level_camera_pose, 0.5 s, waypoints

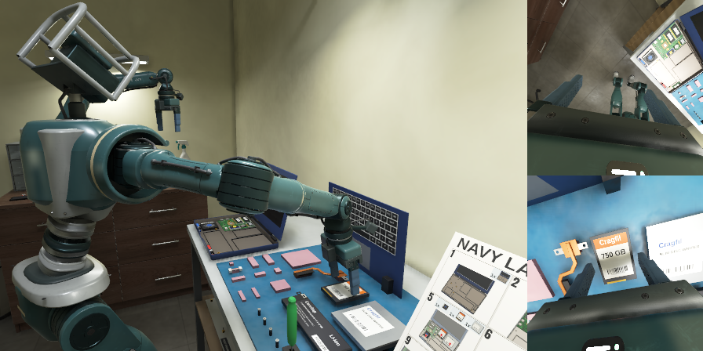R 206 437 720, 17 98 6, 35 0 -94, 78. L -399 84 1313, 0 100 0, 78 0 -62, 110. Base. Camera 490, 0 21 98, 100 1 0
R551609430517598506535500406078 L400521578500600500578500438110 B500500500

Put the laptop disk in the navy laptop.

R551614430
